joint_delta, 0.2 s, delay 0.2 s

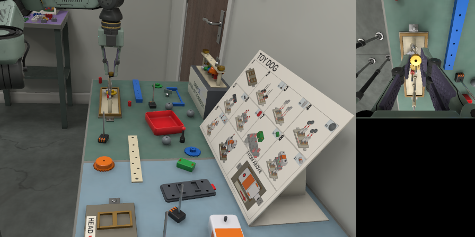R joints -87 108 69 123 64 96 -116, 565 129 97, 0 0 -100, 97 -26 0, 18. Torso joints 545. Base. Camera 276 -950 497, 42 78 -46, 90 -43 10

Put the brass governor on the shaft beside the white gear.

R497496505508505495498483 B500500500
